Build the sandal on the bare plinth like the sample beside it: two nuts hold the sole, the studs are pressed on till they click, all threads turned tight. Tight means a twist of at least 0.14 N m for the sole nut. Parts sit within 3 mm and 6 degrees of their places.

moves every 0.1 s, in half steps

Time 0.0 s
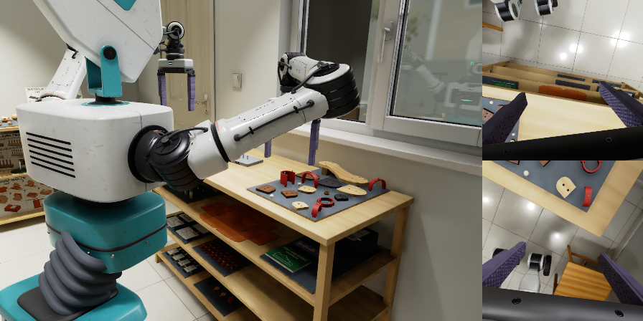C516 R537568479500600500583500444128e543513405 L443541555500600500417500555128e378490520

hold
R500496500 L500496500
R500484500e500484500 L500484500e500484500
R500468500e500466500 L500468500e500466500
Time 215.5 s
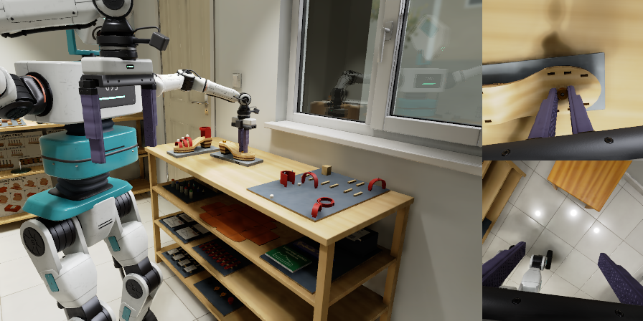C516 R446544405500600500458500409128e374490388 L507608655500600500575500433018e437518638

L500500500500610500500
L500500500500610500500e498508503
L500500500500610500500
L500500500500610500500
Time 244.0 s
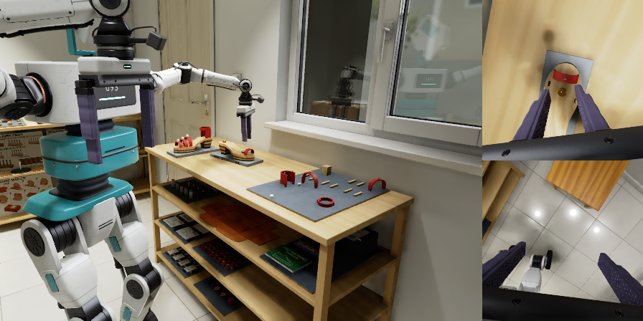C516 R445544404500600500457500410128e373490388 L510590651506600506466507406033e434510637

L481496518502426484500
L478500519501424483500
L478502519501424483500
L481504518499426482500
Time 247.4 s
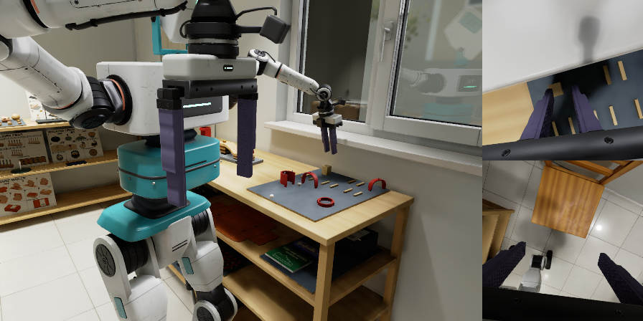C516 R491544359500600500439500421128e416490357 L602591596523596513550500413032e522498590

B546497444
R499500502 B537498454
L498498503 B527499466
R499498504 B517500479
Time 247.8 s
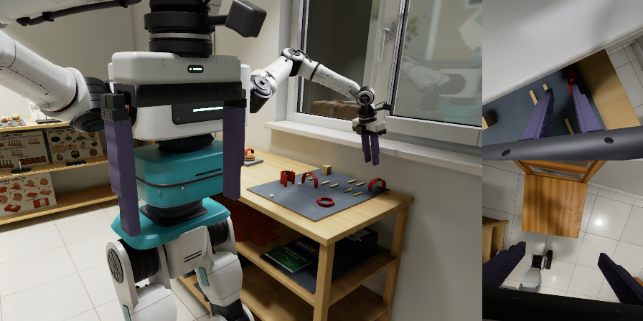C516 R484544339500600500426500433128e411490351 L633591554525596510534501406032e549498566

L498500506
R502498501
hold
R500500500
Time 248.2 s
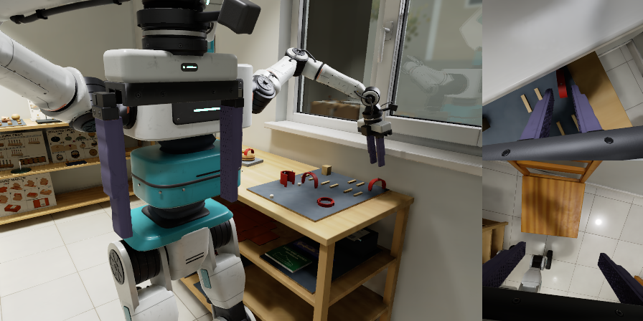C516 R484543338500600500425500434128e411490351 L635591551526596509533500406032e551497564

hold
hold
hold
L505514504
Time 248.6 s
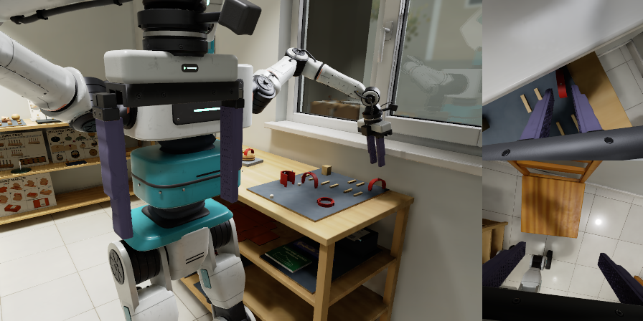C516 R484544338500600500425500434128e411490351 L635591551526596509533500406032e551497564

L511530506
L512538507
L512538507500498500500
L508530506
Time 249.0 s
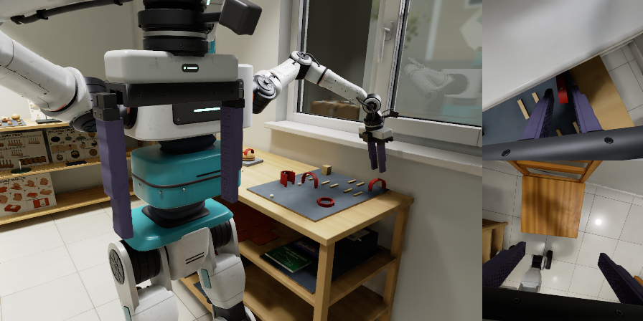C516 R484544338500600500425500434128e411490351 L637598552525596509533500406032e554501562

L506520505
L505510504
L502504501
hold
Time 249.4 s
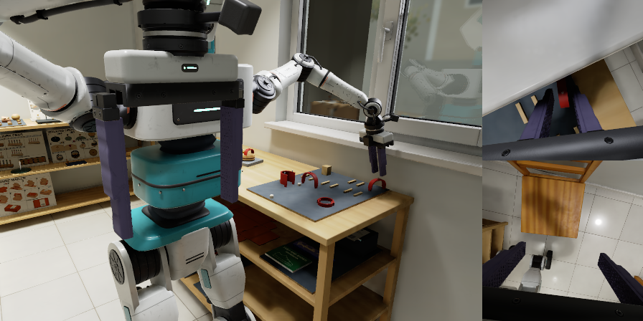C516 R484544338500600500425500434128e411490351 L638601553525596509534500406032e556502562

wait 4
L499500502
hold
hold
hold
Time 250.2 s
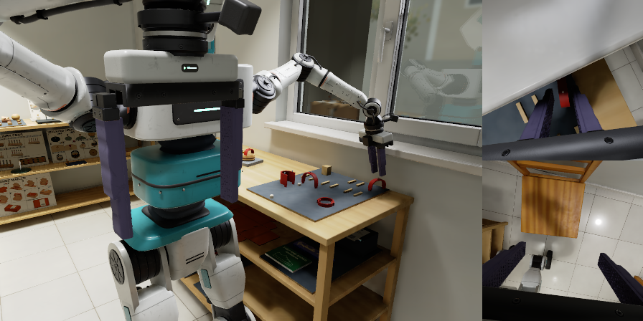C516 R484544338500600500425500434128e411490351 L638601553525596509534500406032e556502562

L500510500
L500522500
L500526500
L500522500
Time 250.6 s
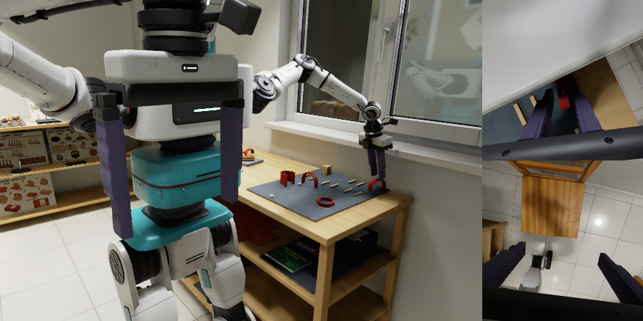C516 R484544338500600500425500434128e411490351 L638605553525596509534500406032e557503561

L500518500
L500516500
L500510500
hold
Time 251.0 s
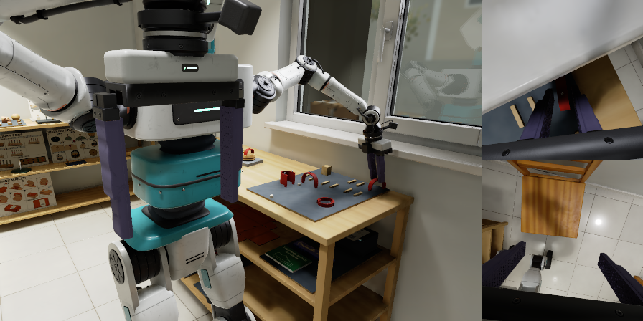C516 R484544338500600500425500434128e411490351 L638608553525596509534500406032e558504561

hold
L500500500500500500468
L500500500
hold
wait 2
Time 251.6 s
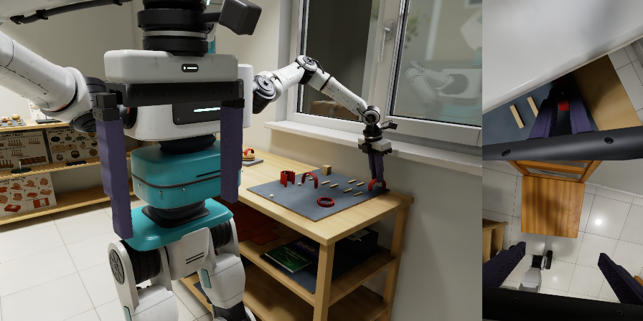C516 R484544338500600500425500434128e411490351 L638608553525596509534500406017e558504561

hold
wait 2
L499478502
L495454504
L479436511
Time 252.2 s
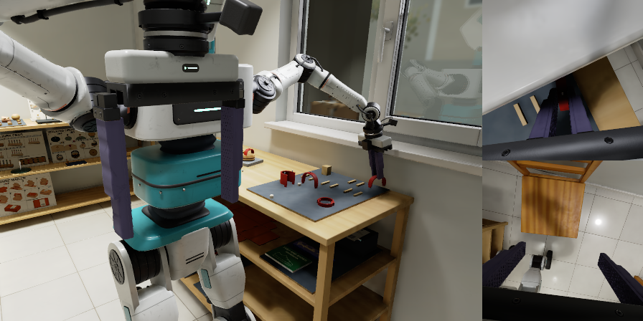C516 R484544338500600500425500434128e411490351 L638605554526596509534500406017e556502562

L457430523e443460522
L433438537e425454525
L418454548499498502500e417454522
L415464548e415460518
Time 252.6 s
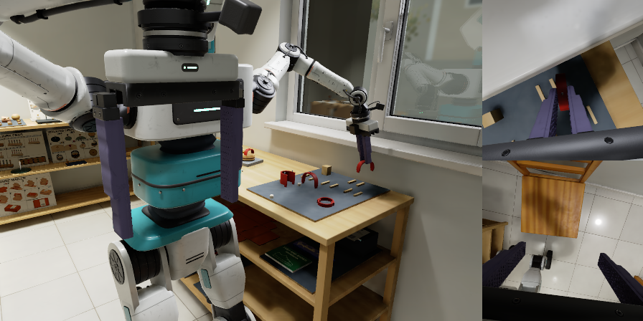C516 R484543338500600500425500434128e411490351 L624590561526596509534500406017e541492566

L421468543e419470513
L433474537
L447478530
L460484522
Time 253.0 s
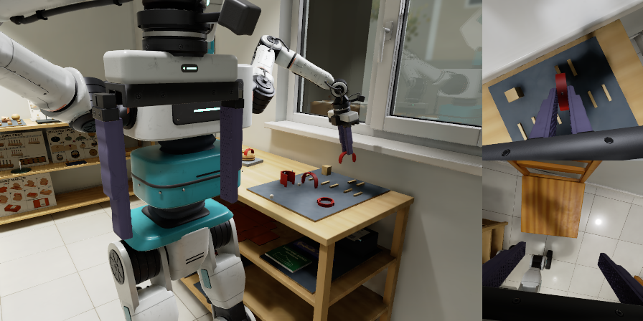C516 R484544338500600500425500434128e411490351 L610584569526596509534500406017e525486568

L475490516
L487496507
hold
L500500500500498500500
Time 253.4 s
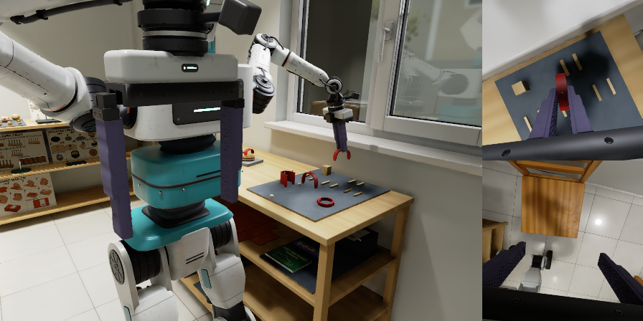C516 R484544338500600500425500434128e411490351 L606583571525596509534500406017e521485568

hold
hold
B499500501
B493500509
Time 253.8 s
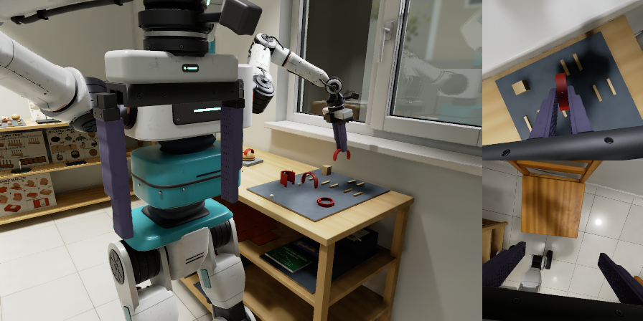C516 R484544338500600500425500434128e411490351 L606583571525596509535500406017e521485568

B482500522
R499498504 L496500505 B469499538
B458498551
R499498504 L496500505 B450497561
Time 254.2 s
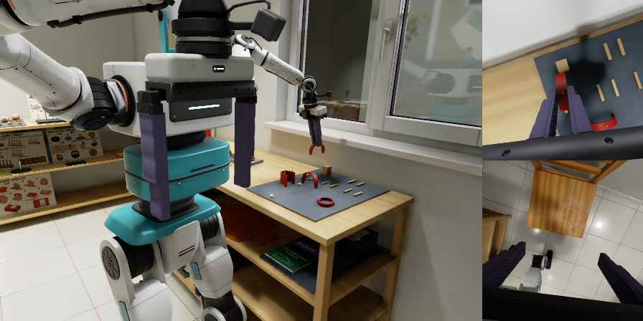C516 R489544350500600500433500426128e415490355 L586583595524596512545500411017e502485583

B446497567
R500500500 L499500502 B445496569
B447496567
B451497561
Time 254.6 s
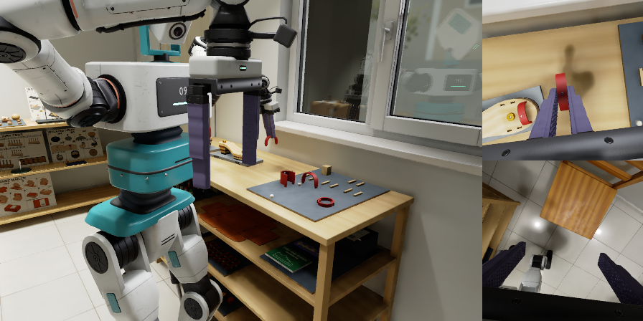C516 R496543378500600500451500413128e423490364 L534583638521596517564499423017e460486605

B459498551
B470499538
R502502497 L504498495 B483499523
B494500509
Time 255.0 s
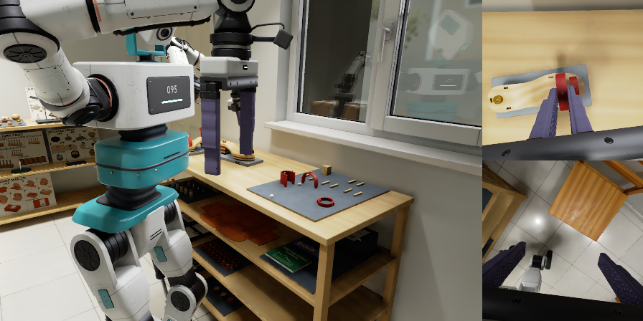C516 R497543390500600500460500408128e426490371 L508583653520596519571499430017e433486614

R501502496 L505500496
hold
hold
hold
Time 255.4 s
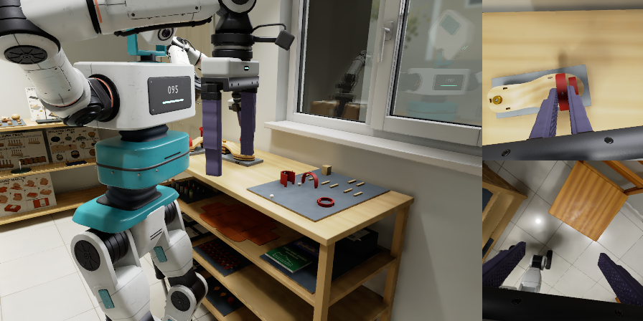C516 R497544390500600500460500408128e426490370 L510583653519596519571500430017e434485614

hold
hold
L497524500
L493548502500498500500
L496554502
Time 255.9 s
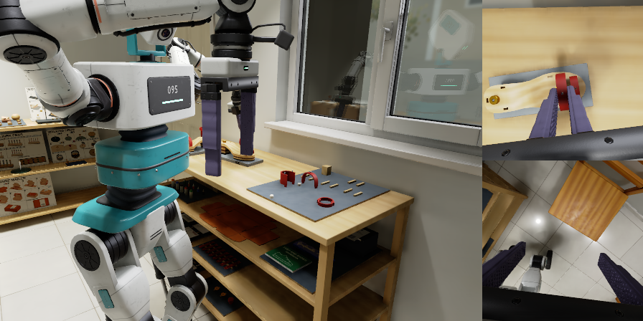C516 R497544390500600500460500408128e425490370 L509588653519596519572500430017e435487615

L499550502
L500538500
L500524500
L500512500
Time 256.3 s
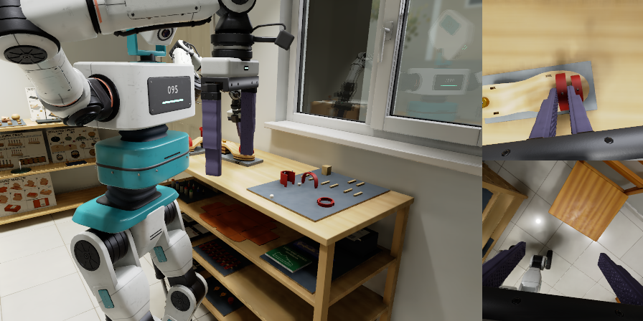C516 R497544390500600500460500408128e425490370 L508597653519596519572500431017e438489617

hold
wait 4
L501500498
hold
hold
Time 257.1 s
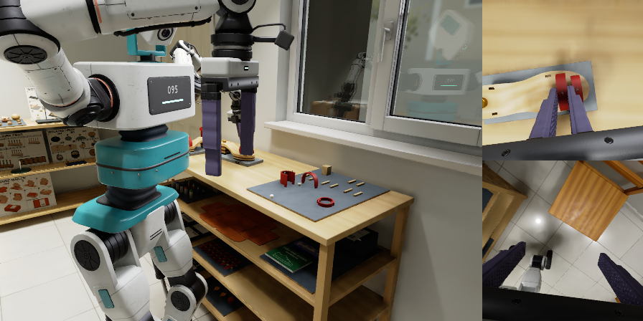C516 R497544390500600500460500408128e426490370 L509597653519596519572500431017e439489617

hold
L502504501
L502508501
L500512500
L500512500
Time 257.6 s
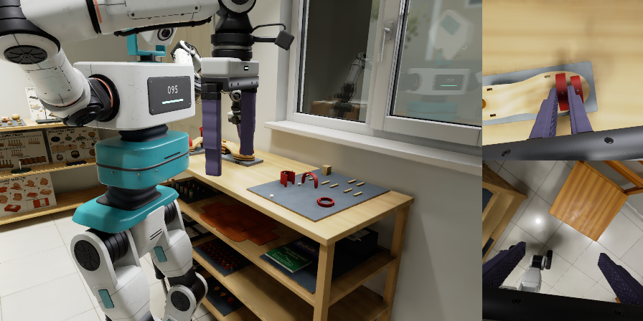C516 R497544390500600500460500408128e426490370 L509599653519596519572500431017e440489618

L500512500
L500516500
hold
hold
L500508500
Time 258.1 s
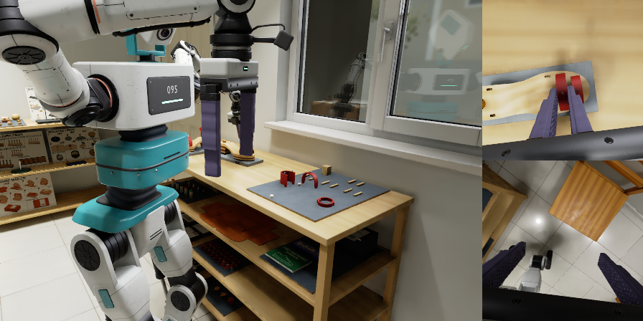C516 R497544389500600500460500408128e426490370 L509599653519596519572500430017e440490618

L500500500
L500492500e491502498
L500486500
hold
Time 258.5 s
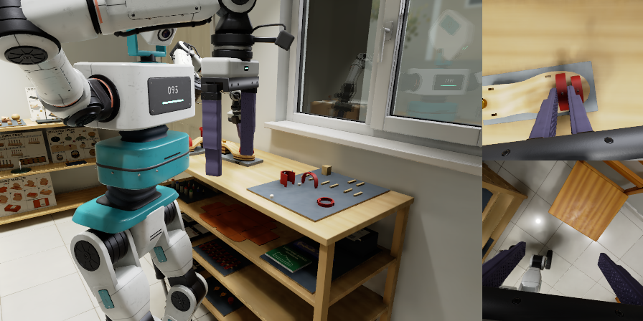C516 R497544390500600500460500408128e426490370 L509598653519596519572500431017e438490618

hold
hold
hold
L500502500
hold
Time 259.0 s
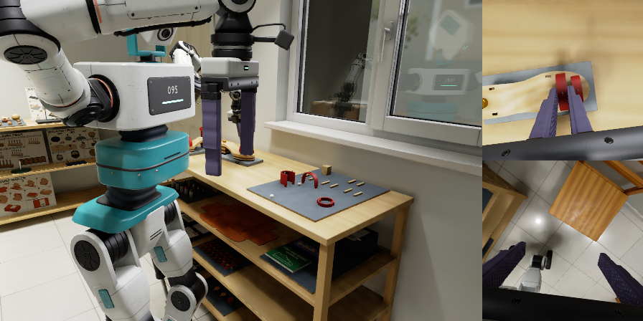C516 R497543390500600500460500408128e426490370 L509597653519596519572500431017e438489618

hold
hold
L500506500
L500514500
L500516500
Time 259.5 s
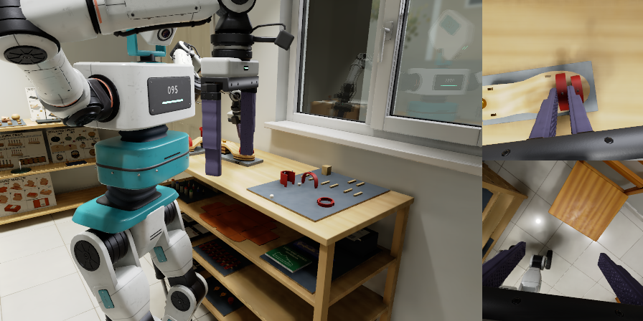C516 R497544390500600500460500408128e426490370 L509599653519596519572500431017e439490618

L500514500
L500516500
hold
hold
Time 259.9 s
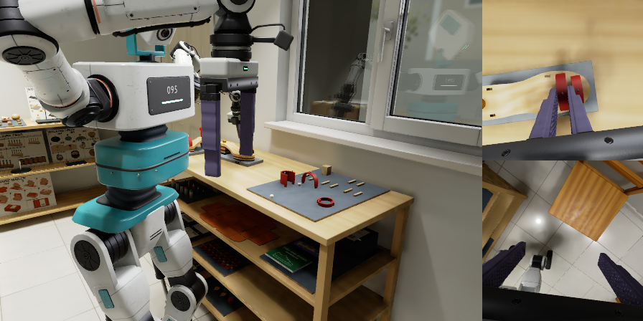C516 R497544389500600500460500408128e426490370 L509599653519596519572500430017e439490618

L500506500
L502496501
L500482500
L500480500
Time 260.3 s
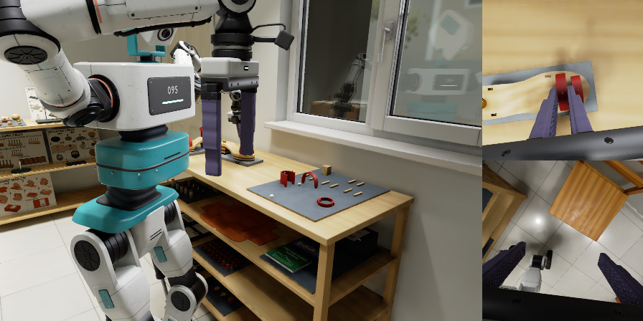C516 R497544390500600500460500408128e426490370 L509597653519596519572500431017e439490618

hold
hold
L500500500
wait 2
L500502500
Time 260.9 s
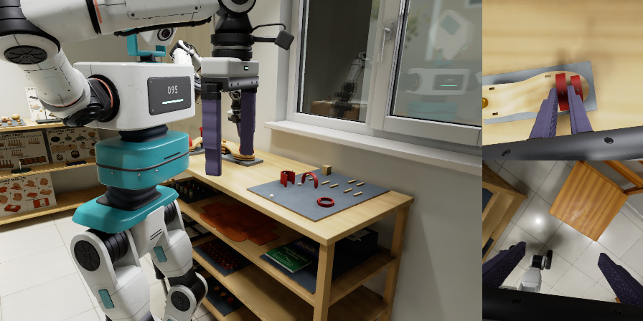C516 R497544390500600500460500408128e426490370 L509597653519596519572500431017e438489617

L500504500
hold
hold
hold
L500506500
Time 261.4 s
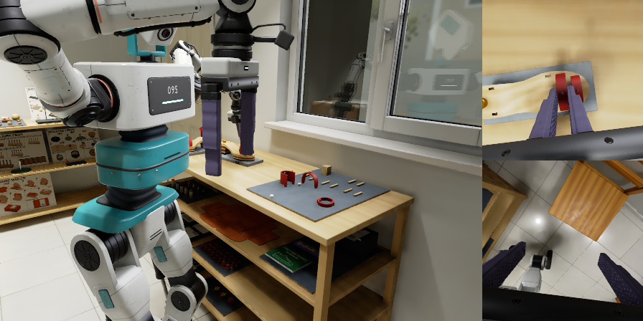C516 R497544390500600500460500408128e426490370 L509597653519596519572500431017e439489618

L500510500
L500512500
L500512500
L500514500
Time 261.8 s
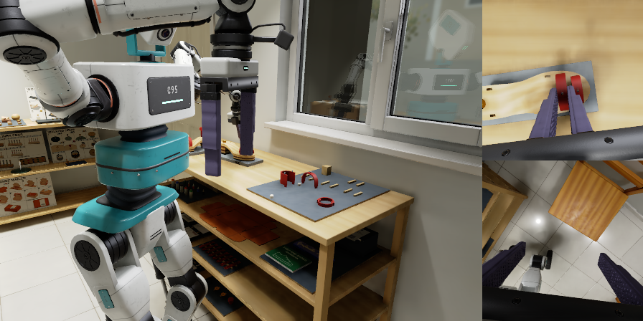C516 R497544389500600500460500408128e426490370 L509599653519596519572500430017e439490618

L500518500
hold
hold
L500510500
L500494500
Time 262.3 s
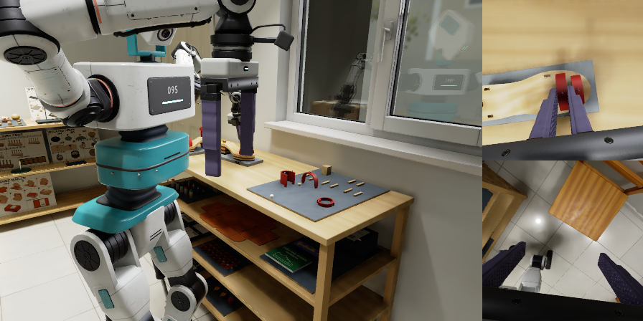C516 R497544390500600500460500408128e425490370 L509600653519596519572500431017e440490618

L500480500
L500482500
L500492500
L500498500500502500500
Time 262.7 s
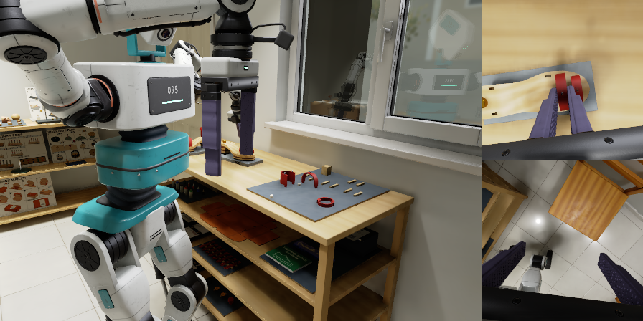C516 R497544390500600500460500408128e426490370 L509597653519596519572500431017e439489617

hold
hold
hold
L502502501
hold
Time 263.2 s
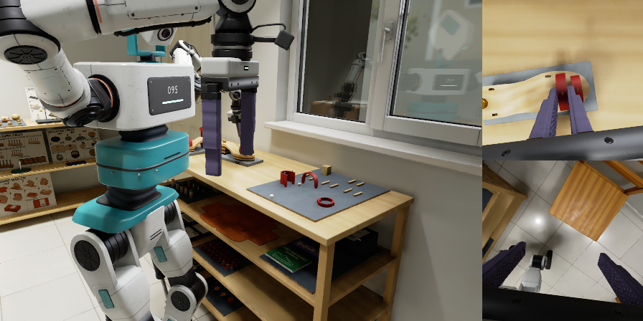C516 R497544390500600500460500408128e426490370 L509597653519596519571500430017e439489617

hold
hold
L498504499
L498508499
L500510500
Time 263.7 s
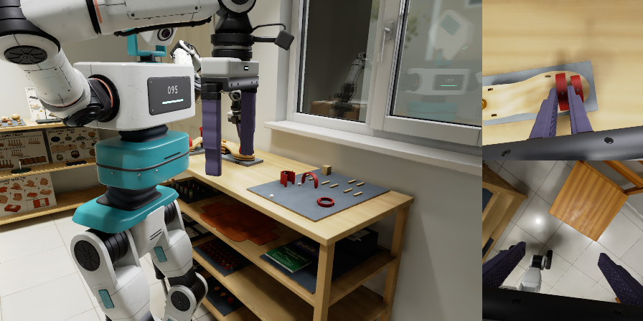C516 R497544390500600500460500408128e426490370 L509598653519596519571500430017e439489618

L500508500
hold
L500504500
hold
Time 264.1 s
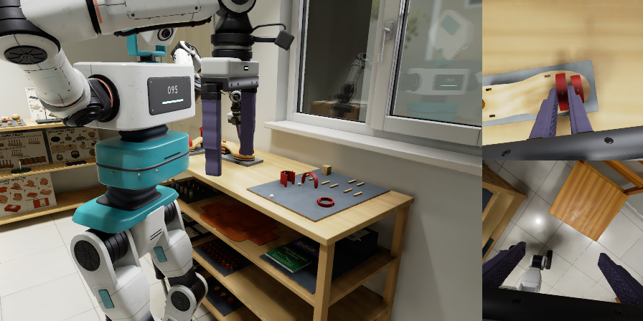C516 R497544390500600500460500408128e426490370 L509599653519596519571500430017e440490618

hold
L500504500
L500510500
Le499508504
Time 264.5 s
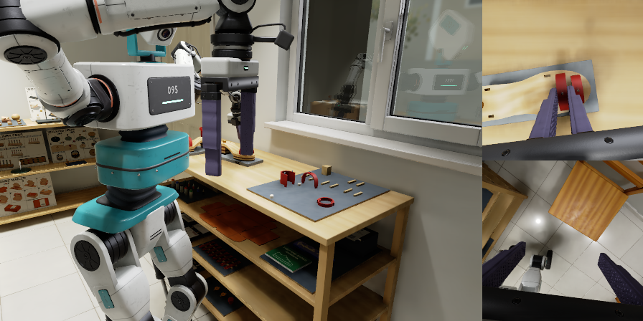C516 R497544390500600500460500408128e426490370 L509600653519596519571500430017e440490618

hold
hold
hold
L500502500500498500510
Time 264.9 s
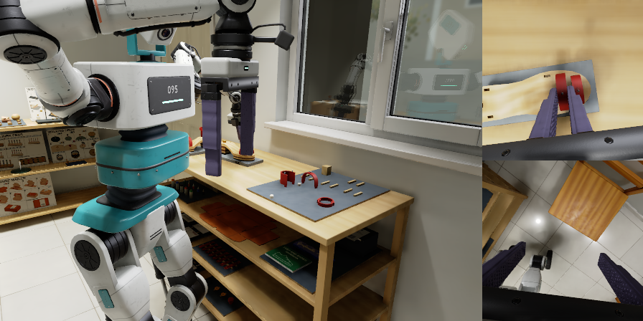C516 R497544390500600500460500408128e426490370 L509600653519596519572500430017e440491619

L500502500500498500506
hold
hold
hold
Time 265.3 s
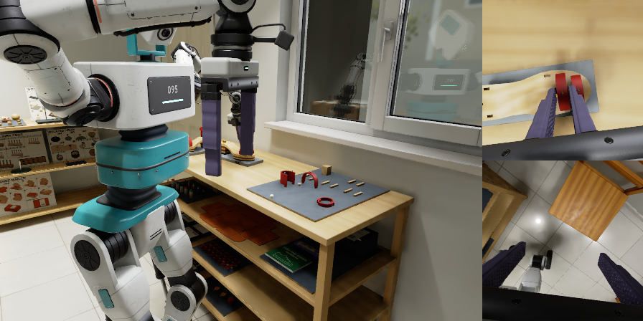C516 R497544390500600500460500408128e426490370 L509601653519596519572500431023e440491619

hold
L500494500
L500472500
L505450494500502500540
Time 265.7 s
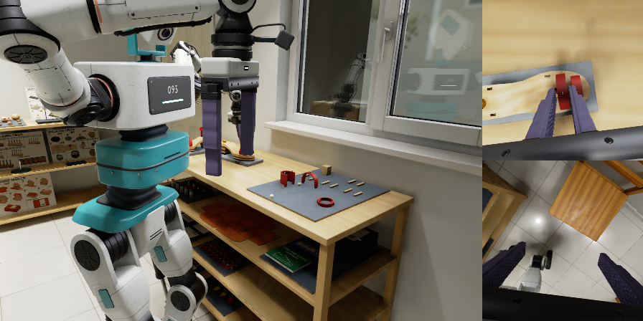C516 R497544390500600500460500408128e425490370 L509597653519596519572500431023e439490618

L522440469498502503540
L544446440496504505540
L562470416495506506540e540486501
L571492401494506508540e561500509
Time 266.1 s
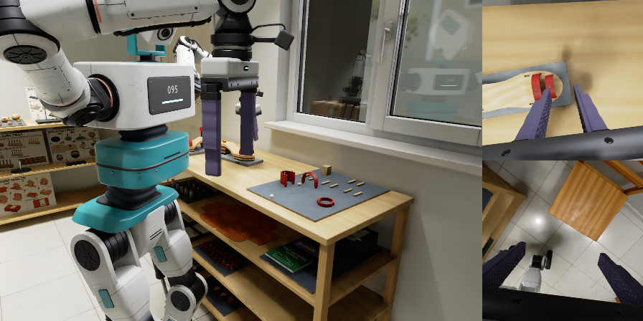C516 R497544390500600500460500408128e426490370 L519587639516597516569501428051e442485616

L574502398494506508540e571508512
L575502396495506506527e576516513
L575500396495506506500e579528513
L574502398492506507500
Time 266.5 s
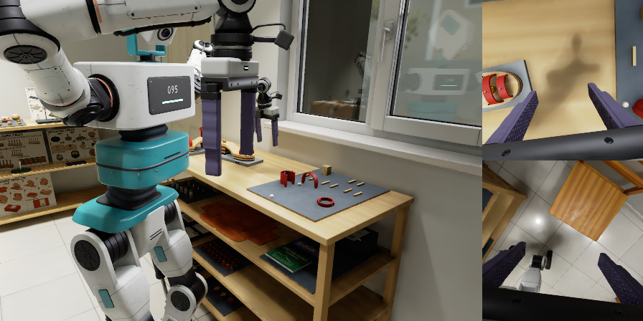C516 R497544390500600500460500408128e426490370 L534588619511599513567502425088e459488619

L574502398492506507500
L574500398494508505500
L574502398494508505500
L575502399494506505500
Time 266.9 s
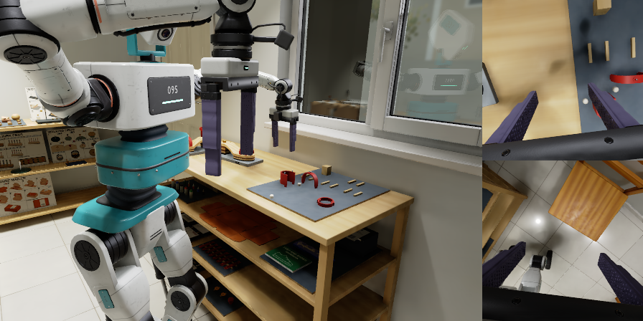C516 R497544390500600500460500408128e426490370 L552588594506600507562502422088e478503621

L573502402494506505500
L570502405494506505500e599662453
L570502405495506504500
L571500401496506502500
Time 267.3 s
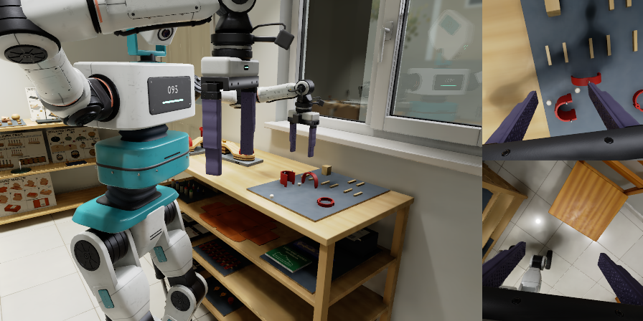C516 R497543390500600500460500408128e426490370 L565588576502600502559500419088e500535611

L554524423498506503500
L536544450499504502500
L518550476
L508540493
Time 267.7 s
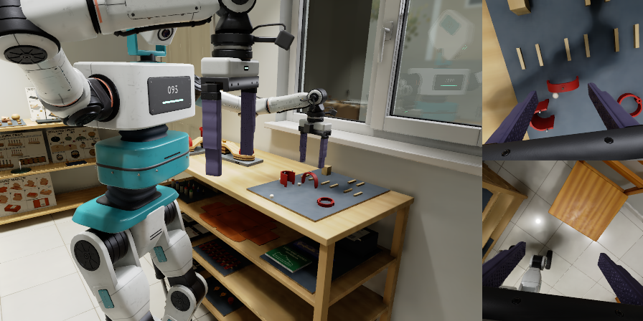C516 R497544390500600500460500408128e425490370 L574596564499600501557501418088e510544599

L503524500498502499500
hold
hold
hold
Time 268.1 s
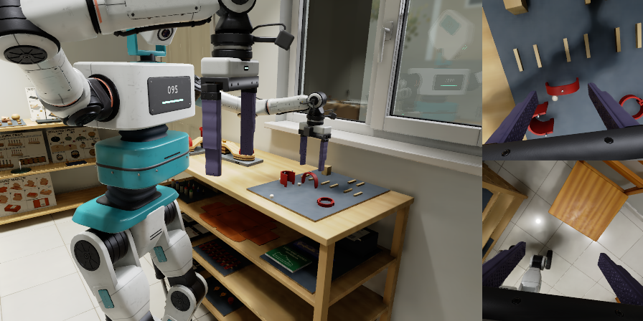C516 R497544390500600500460500408128e426490370 L574599564500600500557500418088e509545599

L497516498
L494536498
L496550499
L500554500
